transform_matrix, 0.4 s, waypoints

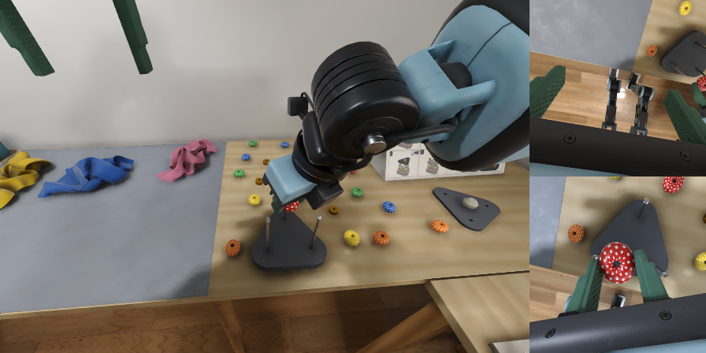R 463 -62 184, 34 15 -93, 44 -90 1, 36. L 515 185 388, 0 0 -100, 0 -100 0, 110. Base. Head -4 41. Camera 228 -6 442, 76 -5 -65, -6 -100 0
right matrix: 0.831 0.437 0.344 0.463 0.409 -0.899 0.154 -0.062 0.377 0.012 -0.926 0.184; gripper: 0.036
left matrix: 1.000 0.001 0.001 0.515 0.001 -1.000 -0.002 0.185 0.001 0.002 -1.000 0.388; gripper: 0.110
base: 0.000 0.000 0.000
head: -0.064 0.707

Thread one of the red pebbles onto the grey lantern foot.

right matrix: 0.804 0.494 0.330 0.427 0.460 -0.869 0.181 -0.051 0.377 0.006 -0.926 0.170; gripper: 0.000
left matrix: 1.000 0.001 0.000 0.515 0.001 -1.000 -0.001 0.185 0.000 0.001 -1.000 0.388
base: -0.001 0.000 0.000
